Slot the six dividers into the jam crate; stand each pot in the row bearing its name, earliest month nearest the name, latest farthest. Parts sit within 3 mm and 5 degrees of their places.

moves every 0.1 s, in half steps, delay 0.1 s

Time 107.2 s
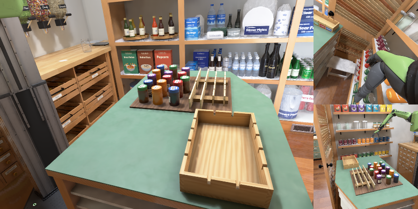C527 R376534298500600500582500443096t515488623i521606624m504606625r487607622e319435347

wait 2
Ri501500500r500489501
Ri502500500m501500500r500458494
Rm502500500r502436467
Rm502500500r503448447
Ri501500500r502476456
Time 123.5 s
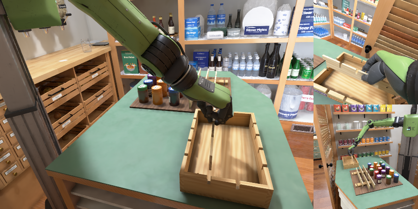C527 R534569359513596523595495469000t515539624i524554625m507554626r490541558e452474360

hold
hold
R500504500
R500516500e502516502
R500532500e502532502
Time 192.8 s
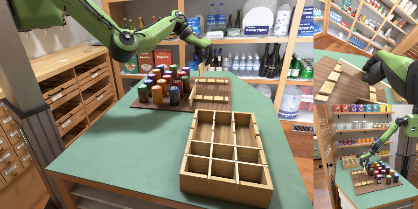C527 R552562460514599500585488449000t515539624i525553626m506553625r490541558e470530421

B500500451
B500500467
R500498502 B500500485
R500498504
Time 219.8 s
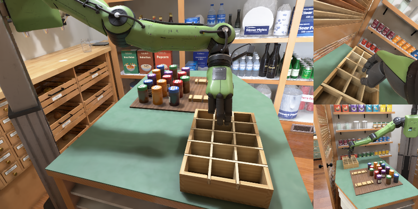C527 R542572364503600493469494405017t515530624i523562625m506563625r490540566e476513402

hold
Rt499499501i500503501m500499500
Rt499489503i499515503m499492494
Rt499474502i497530502m499482475
Rt500464499i494536498m500481458
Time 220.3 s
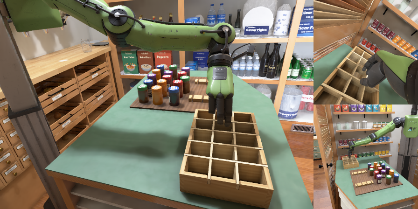C527 R542572364503600493469494405025t515525626i523571628m506558622r490540566e476513402

Rt501468497i495529496m501491461
Ri495515496m501498478
Ri497506498m500499492
Rt500497499m500500495
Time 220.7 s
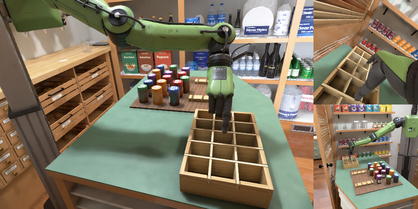C527 R543572364503600493469494405070t515490624i517605624m506544579r490540566e476513402

hold
hold
Rm500500499
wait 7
R506498503500492502500t500513502i500487502
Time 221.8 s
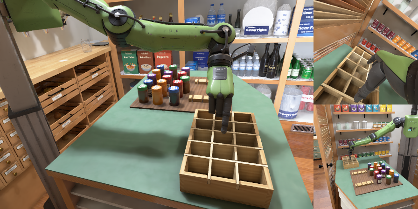C527 R543572364503600493469494405072t515488623i516606624m506543574r490540566e476513402

R515496507502484502500t500517502i500483502
R523492510502476502500t500515501i500484501
R529490511502470502500t500510500i500489500
R533488513500464502500t500509500i500491500
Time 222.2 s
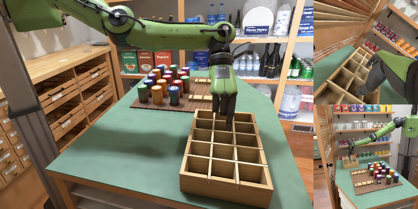C527 R545571365503600494479495402049t515503625i516590626m506543574r490540566e476513402

R534488515500462502500t500505500i500495500
R534488515498462502500t500504500i500496500
R534488515498464502500
R534486515498464502500t500498500i499500500
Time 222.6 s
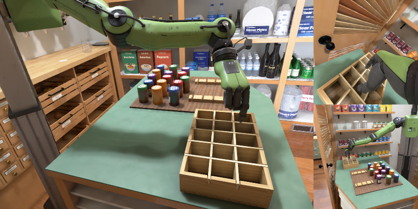C527 R552569368502600495505495400038t515510625i516582626m506543574r490540566e475513402

R534486517496464502500t500504500i500494500m500500499
R532486517494464503500t500501500i499500500m501500500
R530488517492464503500t500505499i500494499m500500499
R530486517492464501500t500501500i500503500m500500501
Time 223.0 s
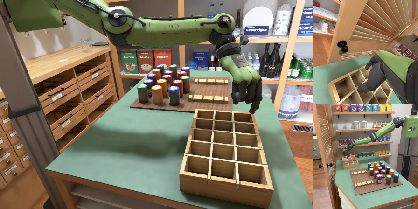C527 R559566371502600493531493405034t515512625i515578626m506543574r490540566e475513402

R528488517492468501500
R521490514494476501500
R513494509496484500500t500499500
R507496505498492500500
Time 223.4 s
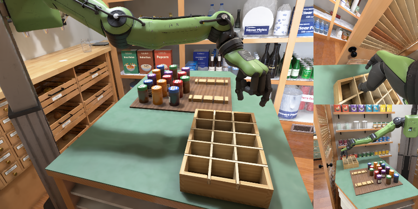C527 R564564374503599488552489415034t515513625i515581626m506543575r490540566e475514402

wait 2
R500500500500500500500
hold
B500500507
B499500518
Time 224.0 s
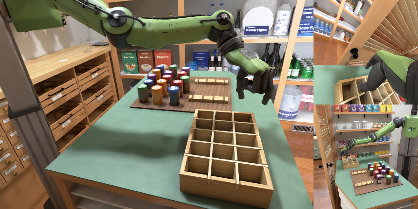C527 R565563374503599487555488417035t515513625i515581626m506543575r490540566e475514402

R500500502 B498500533
R500500504 B498500545
R499498506 B498500557
B497500566
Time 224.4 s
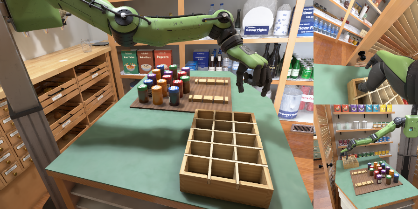C527 R571563390504599488562488422035t515513625i515581626m506543575r490540566e479513410

R500500504 B496500573
R500500502500498500500 B496500577
B496500579
R498498500 B496500579
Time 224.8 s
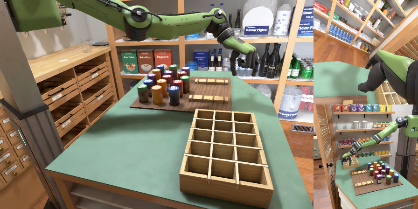C527 R580563432506599489576488437035t515513625i515581626m506543575r490540566e486514432

B496500577
B497500572
B497500565
B497500555
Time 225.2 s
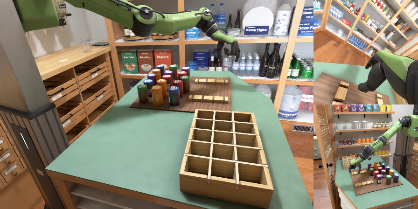C527 R580563478509599490589488455035t515513625i515581626m506543575r490540566e488514457

R500500498 B498500544
B499500531
R502500498 B499500517
R502500498500500500500 B496500505
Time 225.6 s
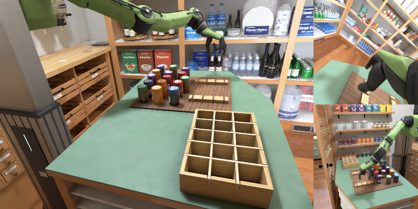C527 R575563505510599492594488468035t515513625i515581626m506543575r490540566e486514473

R502500496 B487500500
B473500499
B458500500
B447500501
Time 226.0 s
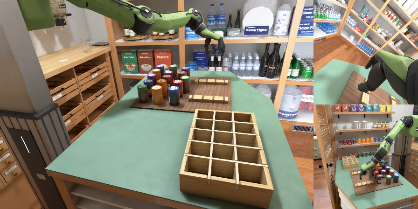C527 R573564503510599491594488468035t515513625i515581626m506543575r490540566e485514469

R497494492 B441500501
B440500501
R500500502 B443500500
B452500500
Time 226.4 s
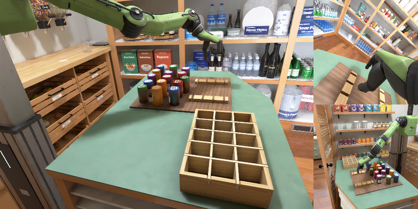C527 R566563479510599492594488468035t515512625i515581626m506543575r490540566e477514447

B465500500
B480500501
B493500497
B500500485
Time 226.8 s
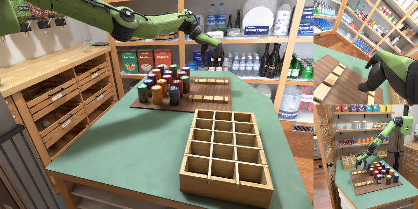C527 R561563464510599492594488469035t515513625i515581626m506543575r490540566e473514432

B501500468
R501500494500502500500 B500500452
B500500439
R501498492 B499500431
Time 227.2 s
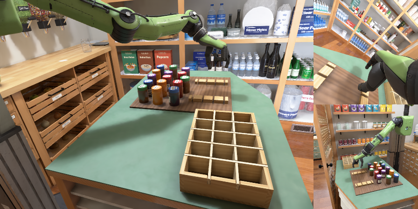C527 R564564450509599490591488461035t515512625i515581626m506543575r490540566e473514423

R500500500 B499500427
B499500428
B500500432
B500500440
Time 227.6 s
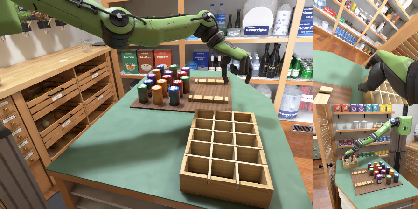C527 R567563405507599489581488443035t515512625i515581626m506543575r490540566e472513398

B499500451
B499500466
R498498504 B500500483
R499498506
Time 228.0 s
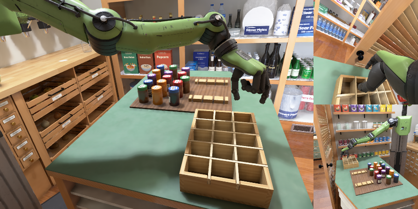C527 R563564373506599488572488432035t515512625i515581626m506543575r490540566e469513380

R501500508
hold
hold
hold
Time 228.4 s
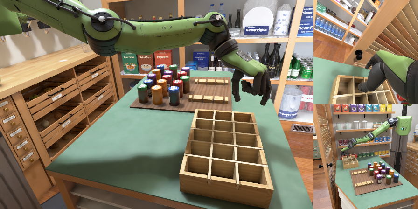C527 R562563372506599488572488431035t515512625i515581626m506543575r490540566e468514380

R498502520500492502500
R498506544501484506500
R497508571499476510500m500500499
R496508587499470512500
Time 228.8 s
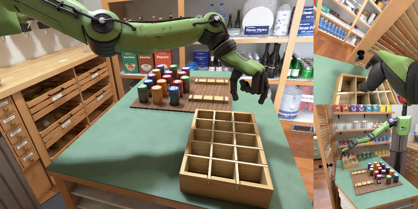C527 R562564376504599489575489435035t515512625i515581626m506543575r490540566e468514381

R495508599499464514500
R493508601499464514500
R492508601499462512500
R489508599499462510500
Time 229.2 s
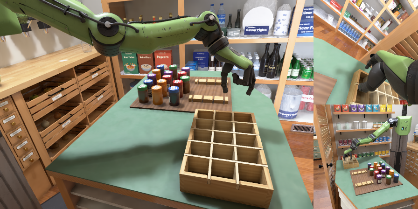C527 R561566395498599488589497455035t515513625i515581626m506543574r490540566e469516390

R487506600497462508500
R487504600499462508500
R485504600499462506500
R483504600498462504500
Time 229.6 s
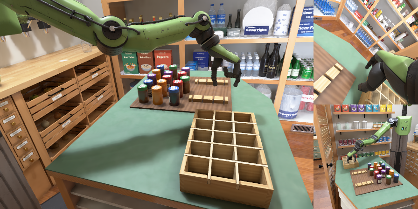C527 R558567416495599485598502481035t515513625i515581626m506543574r490540566e468518399

R481504598496460504500
R481502598496460504500
R479500596496462502500
R477500597498462500500
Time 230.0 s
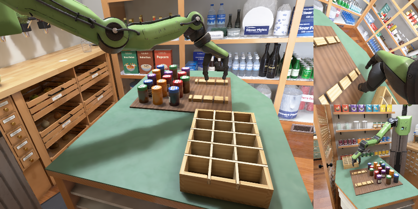C527 R555568436496598481599506509035t515513625i515581626m506543574r490540566e466519409

R475498597496462498500
R473498595496462498500
R471498595496462498500
R469500595496462496500
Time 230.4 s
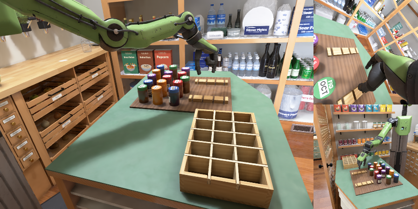C527 R550568455502597478593506536035t515513625i515581626m506543574r490540566e464520418

R467500594495462494500
R464502592495462494500
R463504592497462492500
R460506590497462492500
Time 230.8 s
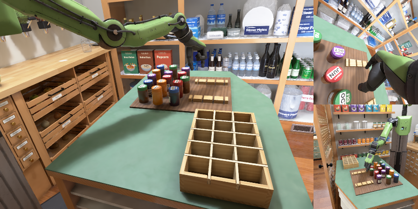C527 R544568474512597477580505560035t515513625i515581626m506543574r490540566e460520428

R460508586497464490500
R463506580499466490500
R468508561499474492500
R476506542499482494500
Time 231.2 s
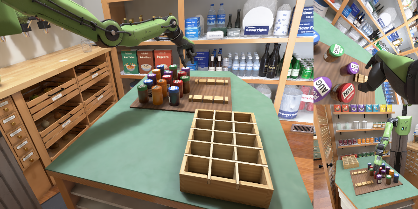C527 R537569492524595479562502579035t515513625i515581626m506543574r490540566e455520436

R486504523500490496500
hold
hold
hold
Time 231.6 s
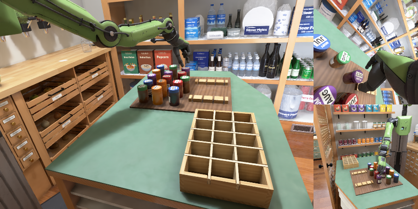C527 R534570498529594481554500584035t515513625i515581626m506543574r490540566e453521438

hold
R500504500
R500508500e500508500
hold
hold
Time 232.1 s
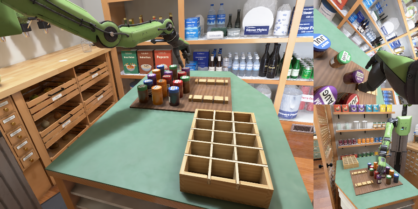C527 R534571498528594481555500584035t515513625i515581626m506543574r490540566e453521438

hold
hold
R500520500
R502540500
R500544500500500500500
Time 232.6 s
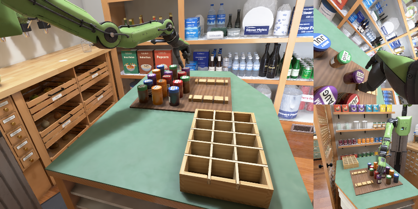C527 R534572498529594481555500584035t515513625i515581626m506543574r490540566e453522438

R500532502
R500518502
hold
hold
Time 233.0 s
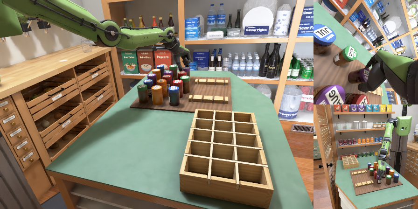C527 R534579498528594481554500584035t515513625i515581626m506543574r490540566e454520439

R498500500500500500500
hold
hold
R500500500
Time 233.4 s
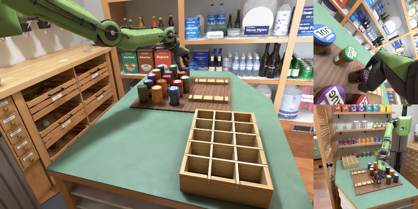C527 R534579498528594482554500584035t515513625i515581626m506543574r490540566e454520439

hold
Rt500505500i500495500
hold
Ri500495500
Rt500504500i500494500
Rt500504500i500494500
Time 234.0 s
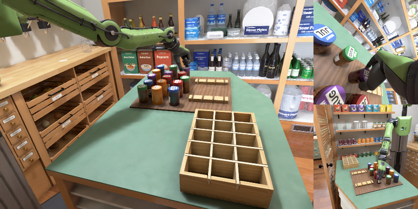C527 R534579498528594482554500584028t515517625i515576626m506543574r490540566e454520439

Rt500504500i500497500
Rt500503499i500495499
Rt500510498i501489498m500500498r500500498
Rt501516497i502483496m500500497r500500497
Rt501518497i502482496m500500497
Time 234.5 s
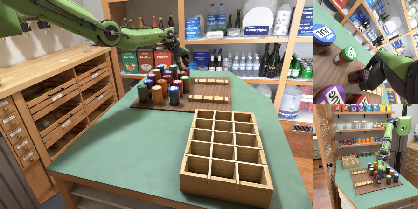C527 R534579498528594482554500584024t515519624i515573626m506543573r490540565e454520439

R500496500t501518496i502481495m500500497r500500497
R498490500i502482496m500500497r500500497
R500476500m500500497
R500460500m500500497r500501497
R502436496500504500500
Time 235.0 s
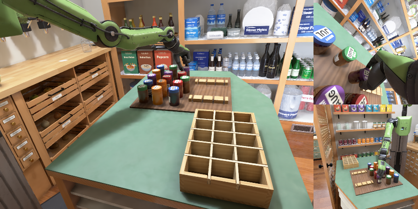C527 R534578498528594481554500584023t515520624i515572625m506543568r490540561e454521439

R503412486500506500500m500500497r500501497
R507402471500510500500
R512412453500514500500
R517432430500520500500m500501498r500501499
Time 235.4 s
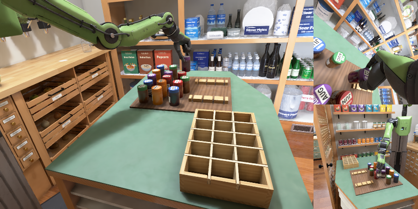C527 R535561495528594480558500582023t515520624i515572625m506544565r490541557e454523436

R526452409500526500500
R528474395500530500500
R530492389500534500500
R529502387500536502500
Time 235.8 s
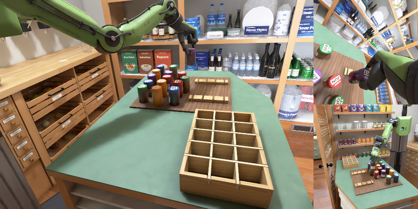C527 R539551478524594476571499570024t515520624i515572625m506544563r490542556e458525426

R529504387498536500500
R529504387498536500500
R529506387498538500500
R531504387500538500500
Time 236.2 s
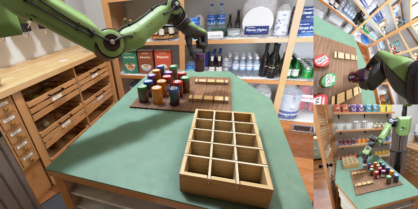C527 R545552454517594471587500550024t515520624i515572625m506544563r490542556e461527413

R529506387500538500500
R529506387500540500500
R529504387500540500500
R529504387498540500500
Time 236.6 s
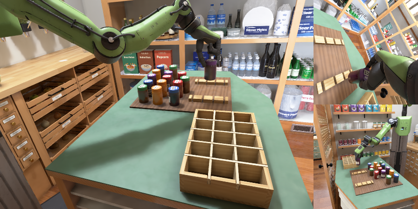C527 R551554431508594467597500524024t515520624i515572625m506544563r490542556e464525401

R527506385498538500500
R527504385498538498500
R527504387500536498500
R528504389500532500500
